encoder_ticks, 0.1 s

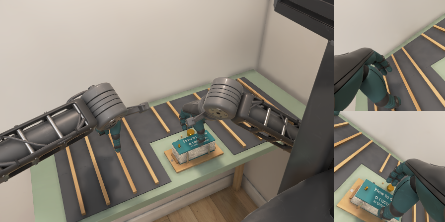R joints 40 17 -48 114 15 -99 46, 513 -25 907, 2 0 -100, 99 12 2, 62, tips 15 8 125, 24 85 126, 7 85 126, -10 40 66. L joints 90 56 -93 121 51 -76 77, 536 198 947, 2 0 -100, -99 -12 -2, 61, tips 15 -9 124, 24 -85 125, 6 -85 125, -10 -40 66. Torso joints 365. Base. Camera -22 193 1469, 75 -20 -63, -31 -95 -6
2500,2241,1505,3345,2222,924,2571,62,15,8,125,24,85,126,7,85,126,-10,40,66,3069,2691,992,3419,2629,1178,2919,61,15,-9,124,24,-85,125,6,-85,125,-10,-40,66,365,0,0,2048

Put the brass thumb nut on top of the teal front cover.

2504,2252,1515,3335,2253,955,2532,52,15,15,125,24,78,126,7,76,126,-10,40,66,3069,2690,992,3419,2629,1178,2919,61,15,-9,124,24,-84,125,6,-85,125,-10,-40,67,365,0,0,2048
